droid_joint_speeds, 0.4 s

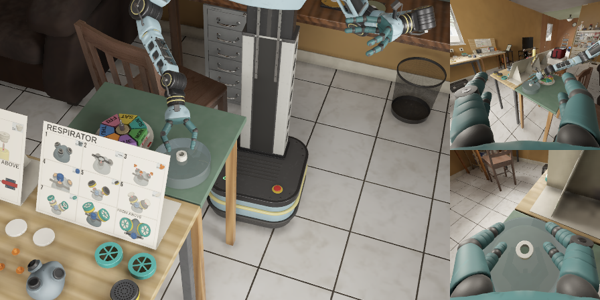R joints 27 41 -61 89 7 -24 137, 575 -145 109, 75 34 -57, 41 -91 0, 63, tips 19 -39 131, 19 39 132, -19 39 131, -19 -40 131. L joints -25 18 67 126 127 -97 33, 290 350 441, 58 -81 -7, -81 -58 -2, 112, tips 19 66 131, 19 -66 131, -19 -66 131, -19 66 131. Torso joints 808. Base. Camera 1819 370 1451, -67 -20 -71, -28 96 0

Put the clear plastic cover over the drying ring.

[-0.04, -0.13, -0.01, -0.25, -0.15, 0.16, 0.07, 0.76, 0.000, 0.043, 0.000, 0.000, -0.041, -0.001, 0.000, -0.040, 0.000, 0.000, 0.040, 0.000, 0.00, 0.00, 0.00, 0.00, 0.00, 0.00, 0.00, 0.00, 0.000, 0.000, 0.000, 0.000, 0.000, 0.000, 0.000, 0.000, 0.000, 0.000, 0.000, 0.000, 0.000, 0.000, 0.000, 0.000]
